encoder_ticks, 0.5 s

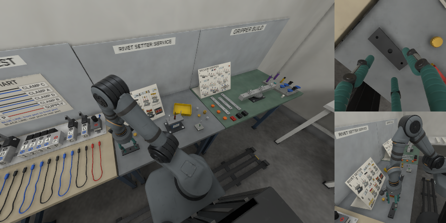R joints -28 -11 34 133 -4 15 125, 417 247 75, 1 0 -100, 100 1 1, 71. Torso joints 792. Camera 11 139 823, 60 -26 -75, -40 -92 0
1731,1927,2430,3564,2000,2213,3469,71,792

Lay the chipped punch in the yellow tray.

1872,1947,2265,3632,1978,2330,3268,27,792
